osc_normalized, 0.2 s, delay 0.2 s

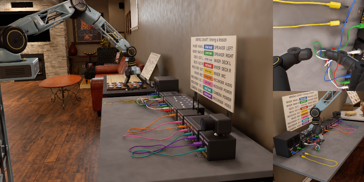R 809 332 106, 12 -5 -99, 95 -27 13, 25, tips 0 -25 158, 30 125 157, 0 23 160, -30 122 159. Camera 285 -1398 469, 29 94 -20, 95 -30 -3

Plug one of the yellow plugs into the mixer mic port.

[0.023, 0.043, -0.018, -0.121, -0.008, 0.365, 0.66, 0.000, 0.000, 0.000, 0.000, 0.000, 0.000, 0.000, 0.000, 0.000, 0.000, 0.000, 0.000]
